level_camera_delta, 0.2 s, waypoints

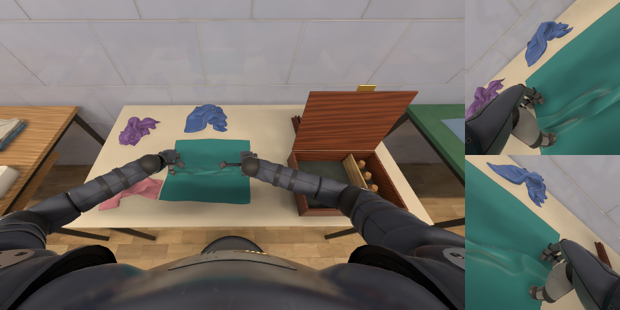R 52 693 379, 0 100 0, 2 0 100, 59, tips 15 9 124, 21 80 125, 4 86 125, -13 81 122, -28 79 109. L -272 693 385, 0 100 0, -2 0 -100, 66, tips 14 -7 124, 20 -85 125, 4 -92 125, -13 -87 122, -27 -85 109. Base. Head 0 57. Camera 707, 0 84 54, 100 0 0

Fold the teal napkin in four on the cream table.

R500503500499500500491t500505500i500495500m500495500r500495500l500495500 L500503499499500500491t501495500i500506500m500504501r500505500l500503500 B500500500
